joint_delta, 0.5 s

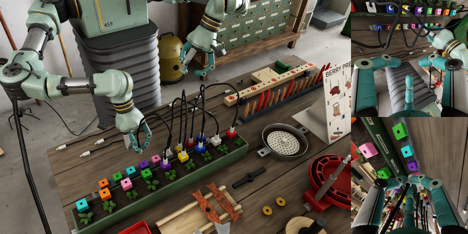R joints 76 34 -85 100 -146 94 89, 571 -142 122, 32 6 -95, -62 77 -16, 7, tips 0 -13 144, 10 6 144, -10 6 144. L joints 90 30 -69 89 -111 110 -35, 528 71 329, -4 -42 -91, 49 -80 35, 42, tips 0 29 133, 25 -14 133, -25 -14 133. Torso joints 370. Base. Camera 1109 -311 802, -62 36 -70, 50 86 0

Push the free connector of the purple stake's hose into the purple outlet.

R470479500446491462490516t500524484i469482473m528481474 L553532432541527548252499t500500500i500500500m500500500 B500500500
